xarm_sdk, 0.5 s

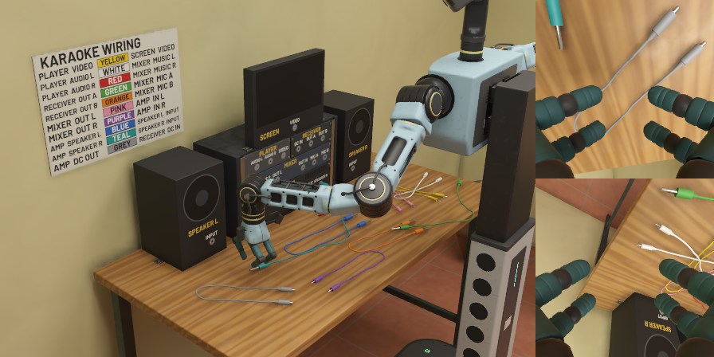R 290 -479 193, 27 14 -95, -50 87 -1, 58, tips 19 -37 119, 19 37 119, -19 37 119, -19 -36 119. L 328 596 88, -1 -1 -100, -96 26 1, 34, tips 19 25 110, 19 -25 109, -19 -25 109, -19 25 109. Base. Camera -683 1684 1015, 60 -68 -41, -75 -66 -1
right.set_servo_cartesian([289.7, -479.3, 193.5, -179.5, 17.6, -149.8])
right.set_gripper_position(438)
right.move_thumb(18.6, -36.9, 119.1)
right.move_index(18.6, 36.9, 119.2)
right.move_middle(-18.6, 36.9, 118.8)
right.move_ring(-18.6, -36.5, 119.5)
left.set_servo_cartesian([327.5, 596.5, 88.1, 179.6, -0.7, -105.2])
left.set_gripper_position(262)
left.move_thumb(18.6, 25.4, 109.7)
left.move_index(18.6, -25.2, 109.4)
left.move_middle(-18.6, -25.0, 109.3)
left.move_ring(-18.6, 25.1, 109.3)
base.move(0.0, 0.0, 0.0)

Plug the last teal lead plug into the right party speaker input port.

right.set_servo_cartesian([289.5, -487.6, 189.3, -179.9, 17.9, -149.9])
right.set_gripper_position(436)
right.move_thumb(18.6, -36.7, 119.1)
right.move_index(18.6, 36.7, 119.1)
right.move_middle(-18.6, 36.9, 118.7)
right.move_ring(-18.6, -36.3, 119.5)
left.set_servo_cartesian([327.1, 589.0, 93.2, 179.5, -0.2, -105.2])
left.set_gripper_position(259)
left.move_thumb(18.6, 26.1, 109.9)
left.move_index(18.6, -25.6, 109.3)
left.move_middle(-18.6, -25.8, 109.9)
left.move_ring(-18.6, 25.7, 109.8)
base.move(-1.3, -108.8, 0.0)
